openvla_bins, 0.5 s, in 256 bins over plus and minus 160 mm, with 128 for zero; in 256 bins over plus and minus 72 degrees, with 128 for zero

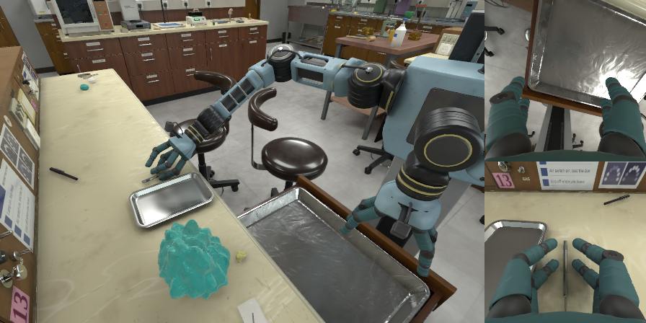R -252 24 694, -71 69 -15, -60 -48 64, 21, tips 19 -19 131, 19 18 131, -19 18 131, -19 -18 131. L 265 147 440, 0 80 60, -78 -38 50, 112, tips 19 66 131, 19 -66 131, -19 -66 131, -19 66 131. Camera 1263, 1 -80 -60

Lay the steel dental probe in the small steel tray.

128 128 128 128 128 128 22 128 133 128 128 124 128 128 124 128 128 131 128 128 128 128 128 128 128 255 128 128 128 128 128 128 128 128 128 128 128 128
